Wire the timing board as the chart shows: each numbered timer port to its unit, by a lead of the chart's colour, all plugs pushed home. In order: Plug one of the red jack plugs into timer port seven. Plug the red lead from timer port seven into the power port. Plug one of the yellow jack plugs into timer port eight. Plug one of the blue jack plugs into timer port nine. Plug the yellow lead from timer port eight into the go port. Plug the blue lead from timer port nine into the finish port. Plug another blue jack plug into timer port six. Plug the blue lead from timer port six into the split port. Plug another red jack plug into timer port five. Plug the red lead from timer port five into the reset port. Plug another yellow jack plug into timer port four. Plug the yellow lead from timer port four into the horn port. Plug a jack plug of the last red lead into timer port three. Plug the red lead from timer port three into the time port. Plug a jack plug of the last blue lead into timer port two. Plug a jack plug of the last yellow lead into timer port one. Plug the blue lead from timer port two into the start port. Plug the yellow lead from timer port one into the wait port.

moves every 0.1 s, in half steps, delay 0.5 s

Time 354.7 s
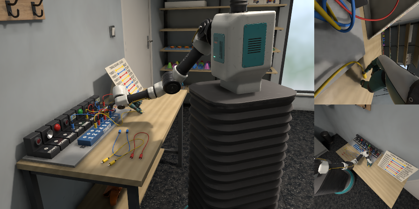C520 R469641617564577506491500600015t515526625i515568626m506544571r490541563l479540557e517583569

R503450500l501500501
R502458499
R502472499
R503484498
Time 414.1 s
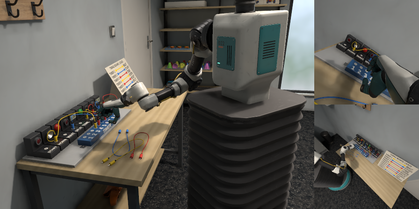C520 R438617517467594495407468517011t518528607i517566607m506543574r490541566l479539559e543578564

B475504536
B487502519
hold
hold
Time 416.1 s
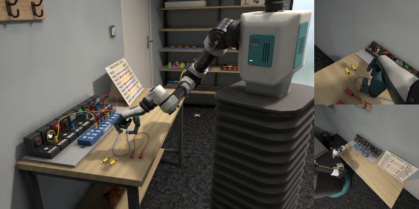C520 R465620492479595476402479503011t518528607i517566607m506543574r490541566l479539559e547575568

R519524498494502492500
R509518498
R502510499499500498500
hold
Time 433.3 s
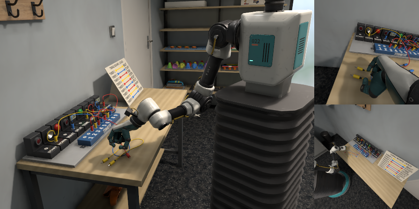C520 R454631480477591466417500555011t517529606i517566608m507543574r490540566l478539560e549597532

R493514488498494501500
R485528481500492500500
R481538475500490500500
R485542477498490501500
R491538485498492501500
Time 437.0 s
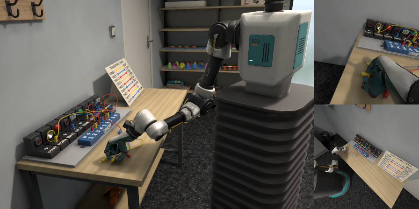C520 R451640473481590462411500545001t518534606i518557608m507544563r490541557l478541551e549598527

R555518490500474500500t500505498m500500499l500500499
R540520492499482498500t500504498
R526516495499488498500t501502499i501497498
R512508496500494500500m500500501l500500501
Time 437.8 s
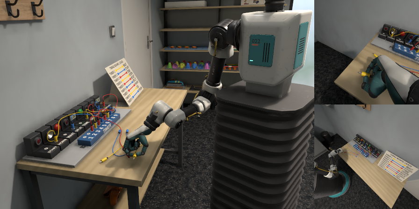C520 R474636470496590458401500510001t518534606i518557608m507544563r490543556l478541551e562596540

R502504499
R500514497500498500500
R500524497
R500530497
R500530497
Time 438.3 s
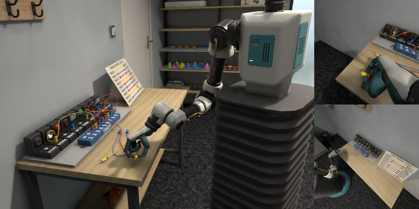C520 R474636470496590458400500509002t518534606i519557608m507544564r490542557l478542552e563596541

R499524498
R500514500
R502506499m500500501
R502502499t500501500i500499500
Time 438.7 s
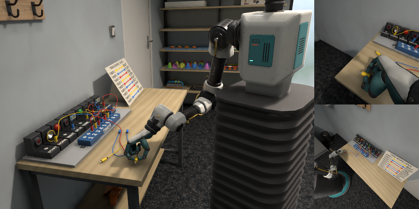C520 R474641470496590458400500508002t518534606i519557608m507544564r490543557l478542552e563596540

Rt500499500i500501500m500500499
Rt500497500i500503500m500500499
Rt500495500i500505500
Rt500493502i499508500m500499505r500498503l500499501
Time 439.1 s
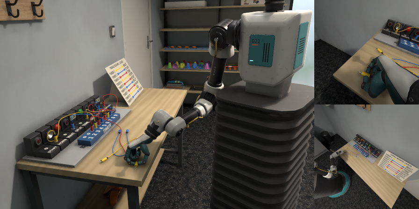C520 R474646470496590457400500508002t518534606i519557608m507544564r490543557l478542552e564597538

Rt499497501i498508500m500500506r500498504l501497503
Rt499499500i498507499m499500506r500497504l500499503
R502496499i500501500m499500505r500500505
R502490499i500498500m500499504r500500504l500500502
R500478500r500501503
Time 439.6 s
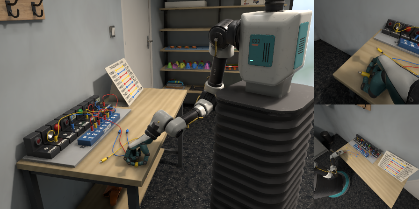C520 R474646470496590457400500508006t518531606i519560608m507544564r490543557l478542552e564597538

R500466503r500500502l501500502
R502456509
R503452520l500500502
R503452530m500501501
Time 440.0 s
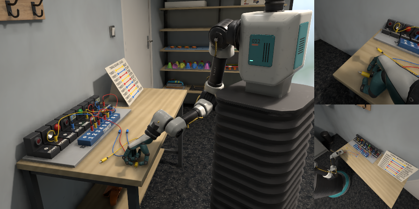C520 R474645470496590457400500508013t518528606i517568608m506544572r490540563l478540555e564597538

R502460529
R503470520l501500501
R503482510
hold
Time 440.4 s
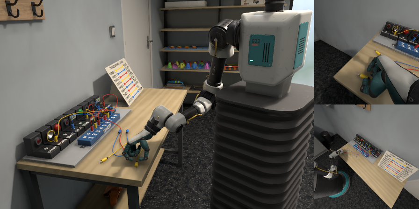C520 R474638471496590457400500508011t517528606i517566608m507543573r490540566l479540557e562595544

hold
hold
hold
hold
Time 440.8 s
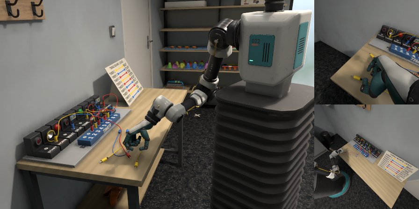C520 R475631477496590457400500508012t517528606i517566608m507544574r490540566l479539559e558590553

R499500498
hold
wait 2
R504492495502496499500
R507486492502492499500
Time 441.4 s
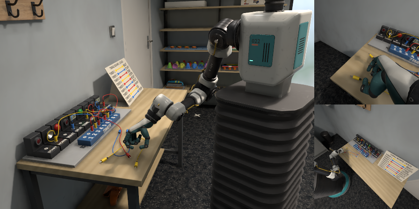C520 R475631477496590457400500508012t517528606i517566608m507544574r490540566l479539559e558590553

R509476488501484502500
R511470484502476499500
R513460477502470499500
R515456476502468499500
R516460478502470499500
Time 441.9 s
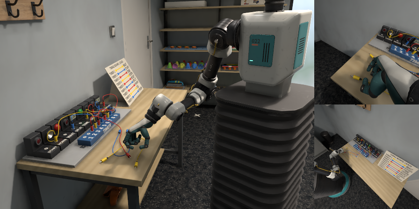C520 R475630477498591458400500505012t517528606i517566608m507544574r490540566l479539559e557589554

R513464480502472499500
R511474484502480499500
R507482490502488499500
R504490495500494500500
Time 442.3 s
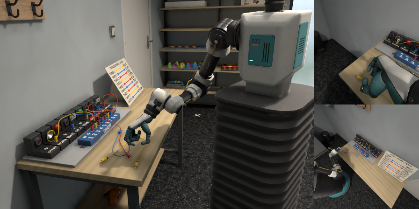C520 R478623473507591459401501485012t517528606i517566608m507544574r490540566l479539559e550584559

hold
R500498497
hold
hold
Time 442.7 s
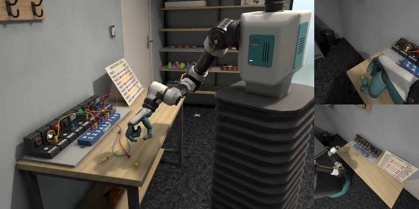C520 R481617470513592462405502470012t517528606i517566608m507544574r490540566l479539559e543579563

B500495500
B499486500
B498476499
B497468499
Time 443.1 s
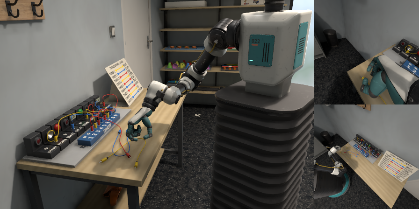C520 R481617470514591462405501469012t517528606i517566608m507544574r490540566l479539559e543578563

B496462499
B496459499
R503496498 B496459499
B497462500
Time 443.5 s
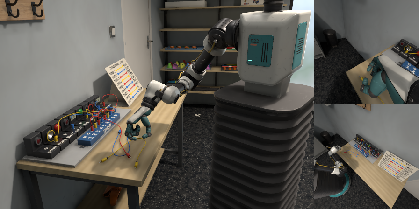C520 R477617473513592462405501469012t517528606i517566608m507544574r490540566l479539559e539578567

B497466500
B497474499
B498483499
hold
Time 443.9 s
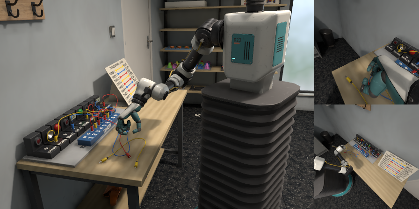C520 R467617486514591462405502470012t517528606i517566608m507544574r490540566l479539559e531578577

hold
hold
hold
hold
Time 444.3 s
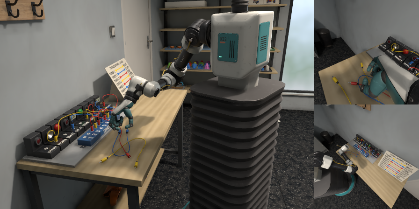C520 R458617497514591462405502470012t517528606i517566608m507544574r490540566l479539559e522579589

hold
hold
hold
hold
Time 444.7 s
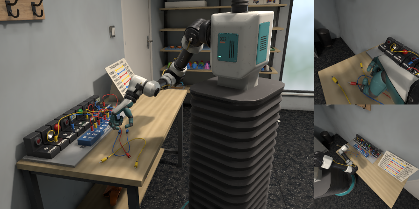C520 R459616496513592462405501470012t517528606i517566608m507544574r490540566l479539559e522579589

R504506495500496500500
R505516494500492500500
R507530492498490501500
R510540490498488501500
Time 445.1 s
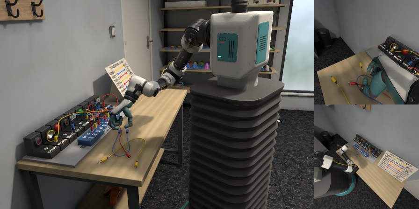C520 R458617497514591462405502470012t517528606i517566608m507544574r490540566l479539559e521578590

R510546490498486501500
R507542492500488503500
R504530495
R502518496500498500500
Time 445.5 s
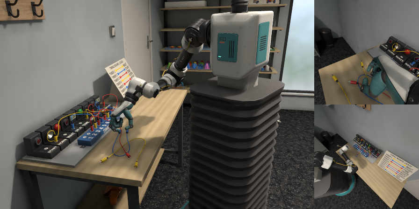C520 R459619496515591462406501466012t517528606i517566608m507544574r490540566l479539559e522580589

R500508497
hold
R502498499
hold
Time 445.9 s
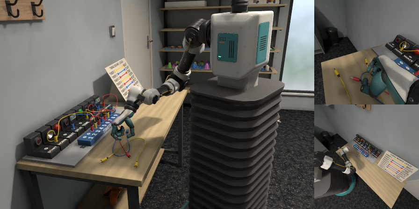C520 R461630495517591463409500458012t517528606i517566608m507544574r490540566l479539559e529586583

R502498499
R502506493500498500500
R507516487500494500500
R511530479500492500500
R514540472499490498500
R512542476497490500500
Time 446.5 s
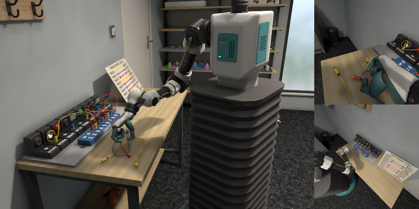C520 R461631495517591463409500458012t517528606i517566608m507544574r490540566l479539559e529586583

R509540483498494501500
R505532491500496500500
R502522496
R500514500
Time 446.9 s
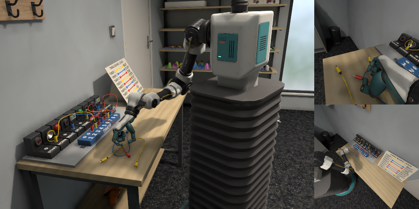C520 R462635492519591463411500454012t517528606i517566608m507544574r490540566l479539559e532590578

R500506500
R502502499
Rt500505500i501495500
hold
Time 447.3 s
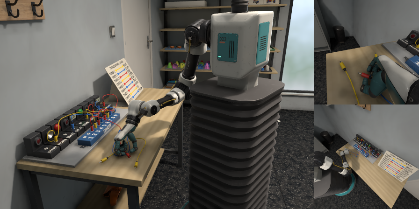C520 R464645488522591464414500449012t517528606i517566608m507544574r490540566l479539559e535594571

hold
Ri500496500
Ri500496501
Rt499502501i500496501
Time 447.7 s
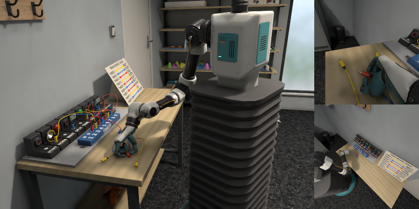C520 R464646488521591463414500449011t518528606i517566607m507544574r490540566l479539559e535594571

Ri500500501
Rt500501499i500498499m500500499
Rt500504497i501496497m500500497r500500497l500500498
Rt500506496i501493496
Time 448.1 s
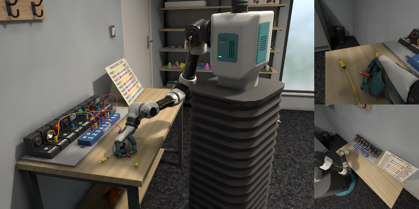C520 R464646488521591463414500449004t518533606i518560607m507544574r490540566l479539559e535594571

Rm500500497r500500497l500500497
Rt500507498i501493498m500500497r500500497
Rm500500497l501500498
Rm500500497r500500497l501501498
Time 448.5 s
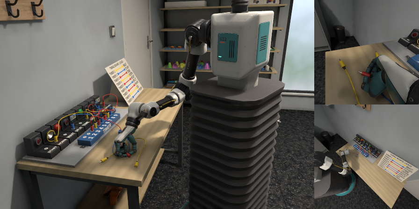C520 R464646488521591463414500449003t518533606i518558608m507544574r490540566l479539559e535594571

Rm500500497r500500497l500501498
R502498499t501509496i502492496m500500497l500500498
R502488499t502515492i503486492m500500497r499501498l500500498
R500474500t502518490i503484489m500500497l500501498
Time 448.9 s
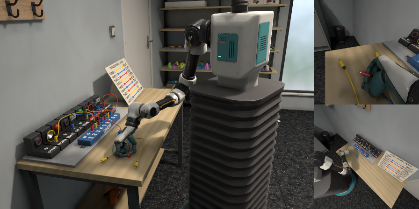C520 R464646488521591463414500449001t518535606i519557607m507544569r491540562l479540556e535594571

R495454504502502503500t502515492i502486492r500501498
R490440510506502505500t502510495i502490495m500501498r500501498l500501498
R480434520511502511500t501508496i501492496
R469434529517504515500t501510495i501491495r500501499
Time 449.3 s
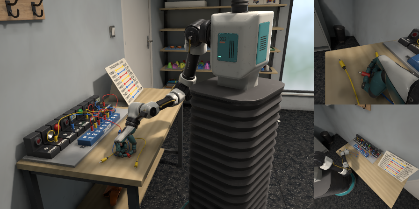C520 R464645488521591464414500449001t518535606i519557607m507544566r490540559l479540553e535594571

R459444539520504520500t501509496r500502499
R451454545525504523500t501511494i501490494
R449460549527504525500t502513493i501488493
R448462547525502526500t502515492i501486492
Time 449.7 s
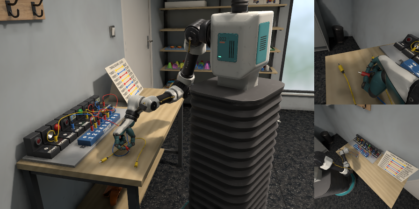C520 R461634491517593467413498451001t518535606i520557608m507545563r490541556l478542551e531591576

R451466548527500525500t502516491i503485491
R449468549528500526500i503486491r499500500
R448472547528498526500t502511494i501490494m500500499l500501500
R448474547528496526500t502510495i502491495
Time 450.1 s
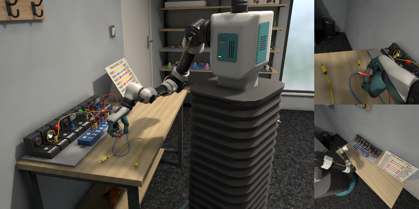C520 R452625500502598481412493452001t518535606i519557608m507545563r490543556l478542550e525586582

R449476549527494525500t502509496i502492496
R449476549527494525500
R449478549527494525500m500500501l500499500
R449480549527492525500i500491495
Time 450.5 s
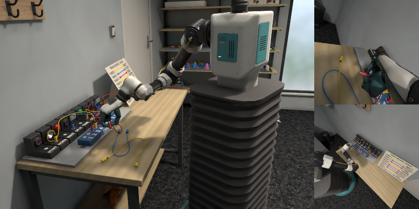C520 R440618512484599501414486451001t518535606i519556608m507545563r490543556l478542550e517578588

R449482549528490524500
R448484550527490522500
R448486550529488521500
R448486550529488521500
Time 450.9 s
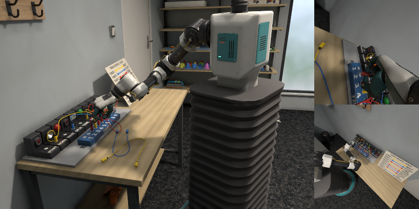C520 R426613525463591521420481443001t518535606i520557608m507545562r490543556l478542550e509566595

R448488550527488519500
R449490552529486518500
R449494552531486517500
R449496552531486517500
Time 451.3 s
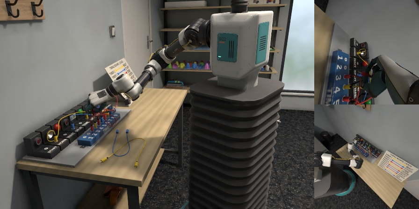C520 R415610535449579533427480434001t518535606i520556608m507545563r490543556l478542550e504558598

R453502547527486515500t502510495
R457506543525486513500t502509495
R466514534520490510500t500510495i501490495
R477518525515494506500i501491495
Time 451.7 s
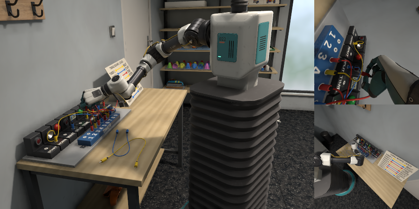C520 R402607548433561544438488422001t518535606i520556608m507545563r490543556l478542550e499548600

R487518513508496504500
R495514504
R500506500501498502500
hold
